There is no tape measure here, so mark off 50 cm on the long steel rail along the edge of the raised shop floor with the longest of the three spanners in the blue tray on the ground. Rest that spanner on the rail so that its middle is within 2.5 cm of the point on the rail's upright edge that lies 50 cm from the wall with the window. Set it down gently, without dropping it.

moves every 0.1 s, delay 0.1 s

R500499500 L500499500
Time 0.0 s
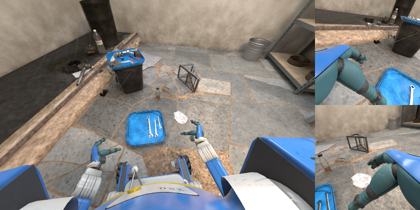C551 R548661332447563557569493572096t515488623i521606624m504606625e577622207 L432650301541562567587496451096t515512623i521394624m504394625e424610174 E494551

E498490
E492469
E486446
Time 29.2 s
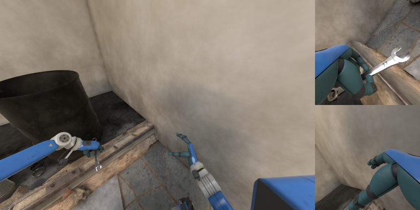C536 R522629337417515554549473583096t515488623i521606624m504606625e579630215 L400665343499600499415498447006t517470606i518443608m506455563e372582259 E490535

L492526503492491498500
L495526502495493499500
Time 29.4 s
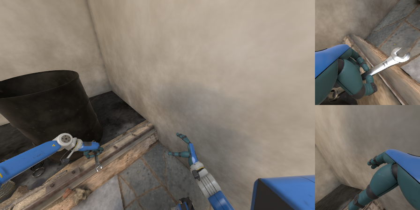C536 R522629337417515554549473583096t515488623i521606624m504606625e579630215 L399669343500600495418497443006t517470606i518443608m506455563e374585262 E490535

L497524501497496500500
L498521500
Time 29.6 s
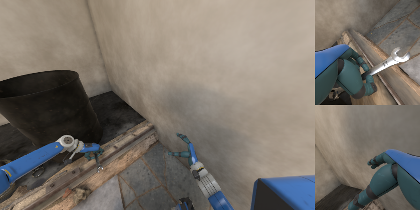C536 R522629337417515554549473583096t515488623i521606624m504606625e579630215 L398676343501600492420496440006t517470606i518443608m506455563e377588263 E490535

L500517500
L500514500
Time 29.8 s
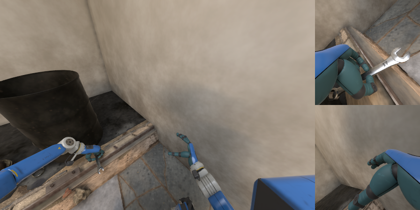C536 R522629337417514554549473583096t515488623i521606624m504606625e579630215 L398679343501600492420496441006t517470606i518443608m506455563e379590264 E490535

L500510500
L500506500
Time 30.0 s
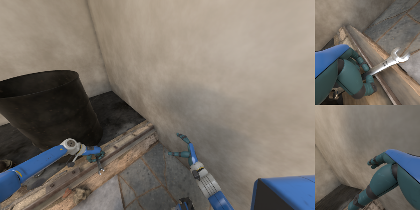C536 R522629337417514554549473583096t515488623i521606624m504606625e579630215 L398682344500600492420496440006t517470606i518443607m506455563e380592265 E490535

L500503499
hold
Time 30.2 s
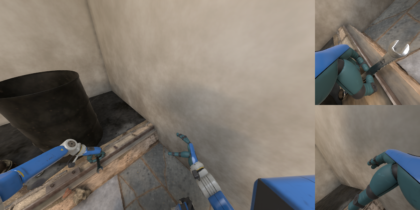C536 R522629338417514554549473583096t515488623i521606624m504606625e579630215 L398682344500600492420496440006t517470605i518443607m506455563e380592265 E490535

hold
Lt500499499i501503499
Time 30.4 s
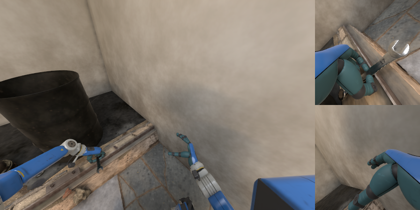C536 R522629338417514554549473583096t515488623i521606624m504606625e579630215 L398682344500600492420496440006t517470605i518443607m506455563e380592265 E490535

L501502499t500500501i500501500
Lt500502500i500498500
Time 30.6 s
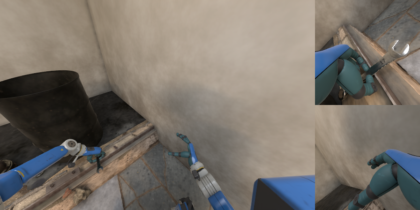C536 R522629338417514554549473583096t515488623i521606624m504606625e579630215 L398682344500600492420495440006t517470605i519442607m506455563e380592265 E490535

Lt499505501i499496500
Lt499509502i498488500m500501503
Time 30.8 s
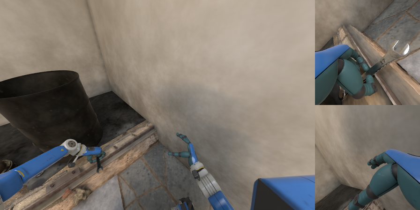C536 R522629337417514554549473583096t515488623i521606624m504606625e579630215 L398682344500600492420495441010t517472605i518440607m506455563e380593265 E490535

Lt499509502i498488500m500500506
L500498500t500502500i499490500m500500506
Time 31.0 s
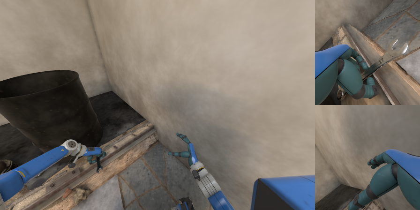C536 R522629337417514554549473583096t515488623i521606624m504606625e579630215 L398683343500600492420495440020t516479607i517431607m506456566e380593265 E490535

Lt501498499i500496500m500500506
L500496500i500501500m500501505
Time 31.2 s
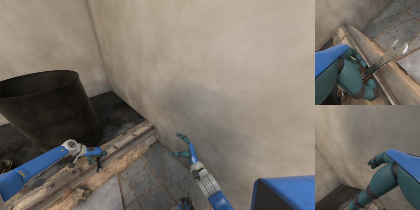C536 R522629337417514554549473583096t515488623i521606624m504606625e579630215 L398683343500600492420495440021t517478606i517427607m506456570e380593265 E490535

L500491499m500500504
L500483499t500499500
